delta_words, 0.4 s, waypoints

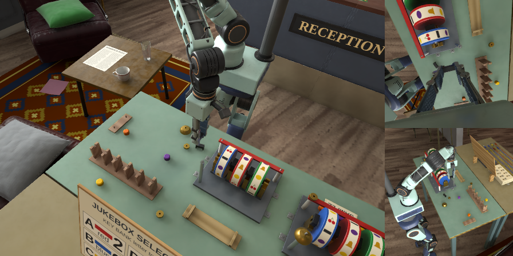R 56 652 527, 0 100 0, -53 1 -85, 33. Base. Camera 855, 4 76 65, 100 -5 0

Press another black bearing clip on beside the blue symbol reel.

R right 71 down 15 near 11 tipright 1 close 9 B500500500
